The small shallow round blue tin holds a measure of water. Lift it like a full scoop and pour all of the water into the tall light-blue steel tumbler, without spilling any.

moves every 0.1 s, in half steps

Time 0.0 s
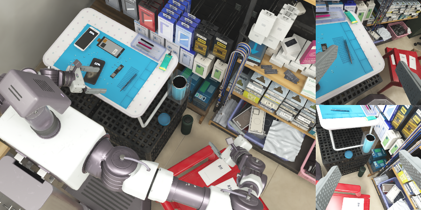C568 R553868369465557575565457563104e550776283 L431879433580556522533489406104e318826390

R497498500 L497498500
R493500503500502500500 L498492501
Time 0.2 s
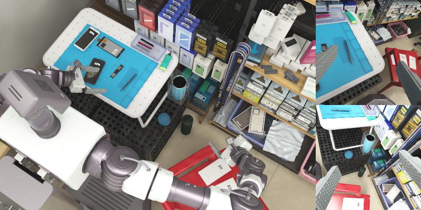C568 R553868370465557575565457563104e550776283 L431879433580556522533489406104e318826390

R486500511500504503496 L497484505
R470504529498508507500 L494464512
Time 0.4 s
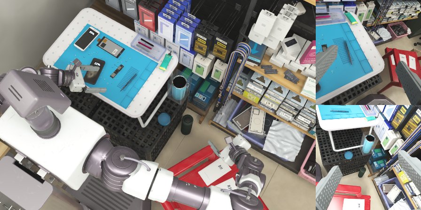C568 R552868371466557575567458562100e550776283 L431877433580556522533489406104e318826390

R454508548495514509497 L492440519
R436512567493518513500 L491418528
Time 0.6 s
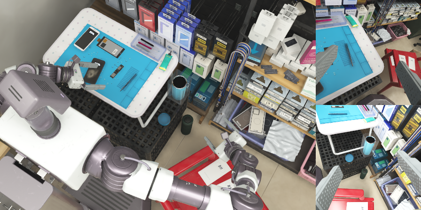C568 R548869376468557576571462559097e550777284 L431871435580556522533489406104e317823393

R426514577493522516496 L491404533
R420516582493524516500 L490398536
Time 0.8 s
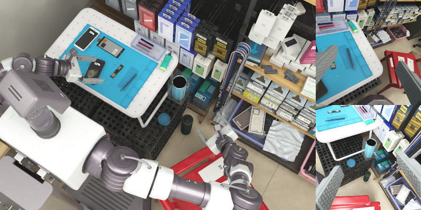C568 R541871384470557576577467555093e551779288 L430862439580556522533489406104e314818398

R420516582493524516496 L490394536
R419516581493524516500 L489394534
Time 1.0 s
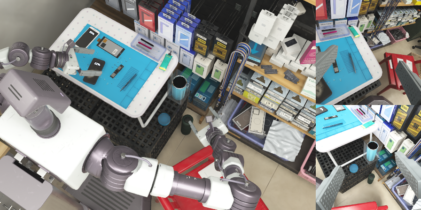C568 R533873392473558577583473549089e551783292 L429852442580556522534489406104e313812405

R419514581491524518497e502536570 L489394534
R418514579491526518500e499538575 L489394534
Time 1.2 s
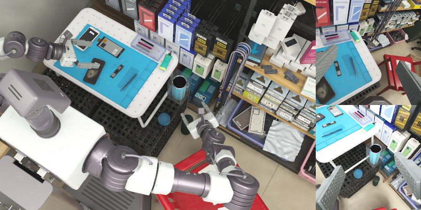C568 R525874399476559577588480543087e551786298 L428842446580556522533489406104e311804411

R420514580493526516496e496540581 L491396533
R419516578493526516500 L492394535
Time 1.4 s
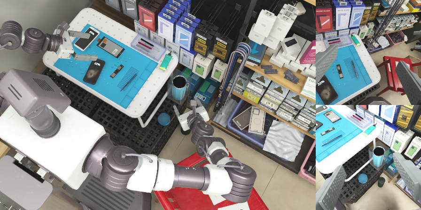C568 R518876407479559578592486536083e551790306 L427832449580556522533489406104e310796416

R418514577493526516497 L491396533
R422512573493524516500 L491398533
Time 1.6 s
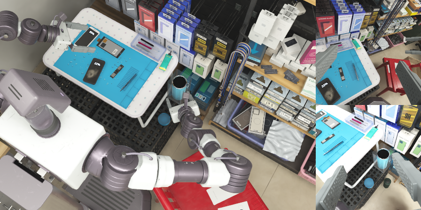C568 R510877415483560578596492528080e549794314 L427822453580556522533489406104e310788420

R427510566494524515500 L491408528
R443508551496518511500 L494428521
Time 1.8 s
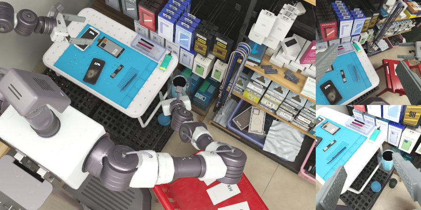C568 R503879421485561578598497521080e547799321 L426814455580556522533489406104e310782422

R458504534496514508500 L496450514
R480502516 L497472505
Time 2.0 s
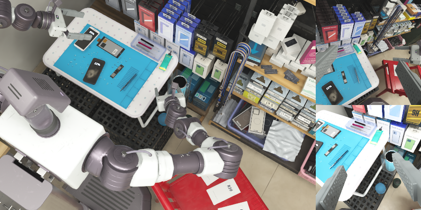C568 R500879424487562578599499517080e545801325 L425810457580556522533489406104e310779423

R491500505 L499486498
hold
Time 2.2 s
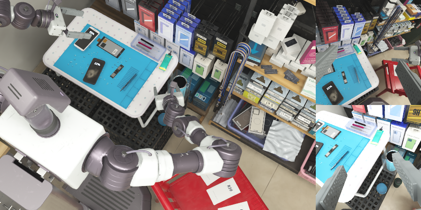C568 R499879425487562578599500516080e545802327 L425809457580556522533489406104e310778423

hold
hold
hold
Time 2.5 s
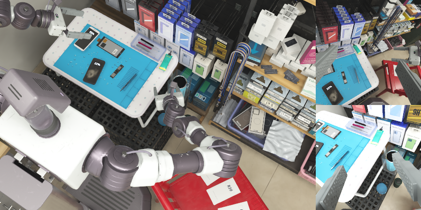C568 R499879425487562578599500517080e545802327 L425809457580556522533489406104e310778423

hold
R500498497
L499498496
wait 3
R500500497 L499500496
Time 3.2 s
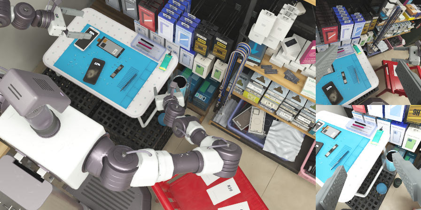C568 R499879425487562578599500517080e545802327 L425809457580556522533489406104e310779423

R500504497 L499506496
R500512497e499510506 L499512496e501518502
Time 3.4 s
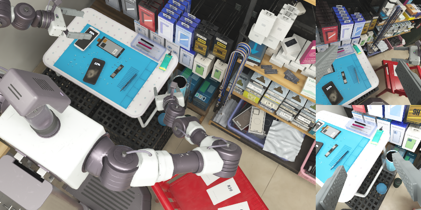C568 R499880425487562578599500517080e545802327 L426810457580556522533489406104e310779423

R500520497e502520506 L497520497e501528502
R500528497e501530504 L497528497e501536502
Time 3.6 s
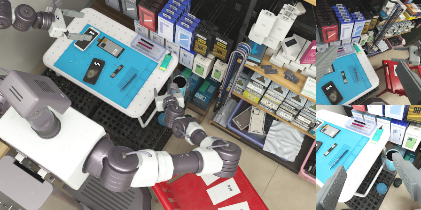C568 R499882424487562578599500517080e545804327 L425812457580556522533489406104e310781423

R500534497e500536503 L497534497e501542502
R500540497e500542503 L499540496e503546500
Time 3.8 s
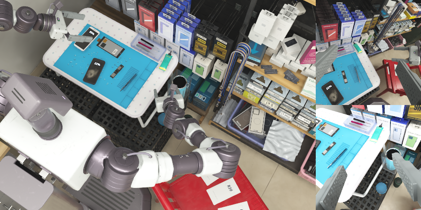C568 R500886424487562578599500516080e545807327 L425816457580556522533489406104e310784423

R500550497e498550504 L499548496e503554500
R500556497e497554503 L500554497e503556500
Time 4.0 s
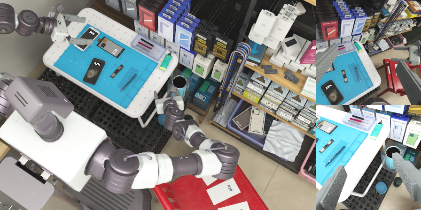C568 R500891424487562578599500517080e545812327 L425821457580556522533489406104e310788423

R499554498e495552504 L500554497e503556500
R499548498e497548503 L497550497e503550500
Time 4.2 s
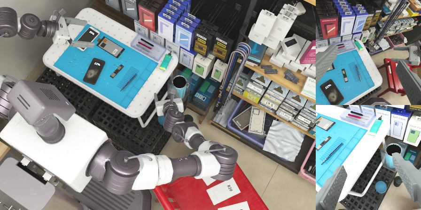C568 R499896424487562578599500517080e544817327 L426826457580556522533489406104e310794423

R499542498e500544503 L497544497e501548502
R500546497e500546503 L497546497e501550502
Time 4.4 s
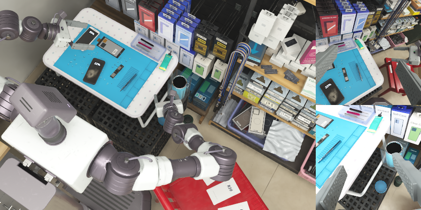C568 R499900425487562578599500517080e544821327 L425830457580556522533489406104e310798423

R500546497e500546503 L499546496e501552502
R500544497e500546500 L499544496e501550502
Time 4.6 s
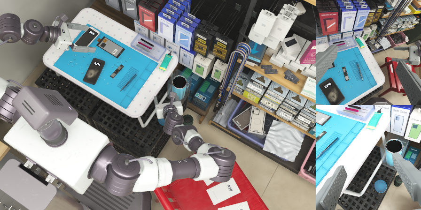C568 R499905424487562578599500517080e544826327 L425835457580556522533489406104e310802423

R500544497e500546500 L500544497e501550502
R500542497e501546502 L497542497e503550503
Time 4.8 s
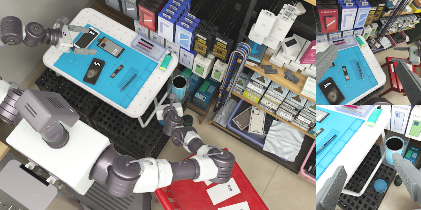C568 R499909424487562578599500517080e544830327 L425839457580556522533489406104e310806423

R500546497e500548503 L497546497e501552502
R500546497e500548503 L497548497e501554502
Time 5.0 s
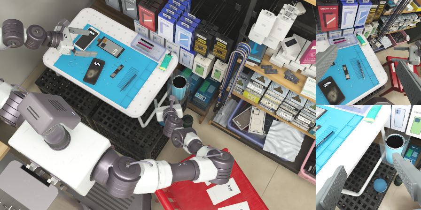C568 R499914424487562578599500517080e544834327 L425844457580556522533489406104e310811423

R500548497e498548501 L500548497e503554503
R499544498e500546503 L500544497e504550502
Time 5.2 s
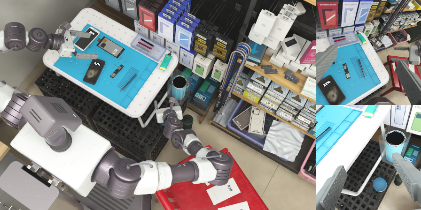C568 R500918424487562578599500516080e544839327 L425848457580556522533489406104e310816423

R499542498e500546503 L500542497e501548502
R500546497e500548503 L497546497e501550502
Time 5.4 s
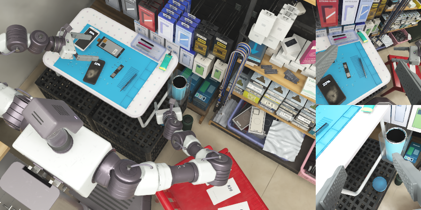C568 R499923424487562578599500517080e544843327 L426853457580556522533489406104e310820423

R500548497e500550500 L497546497e501554502
R502550499e498550501 L497548497e503556500
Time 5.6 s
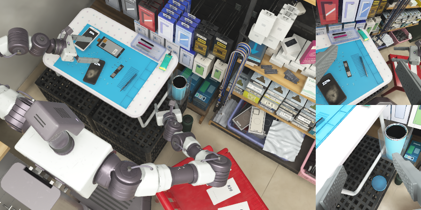C568 R499927424487562578599500517080e544848327 L425857457580556522533489406104e310825423

R500544497e500546503 L500544497e504552502
R500546497e500546503 L500546497e501550502
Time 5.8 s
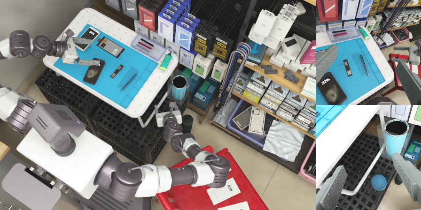C568 R499932424487562578599500517080e544853327 L425862457580556522533489406104e310829423

R499544498e500546503 L499544498e501550502
R499546498e498548501 L497546497e501550502
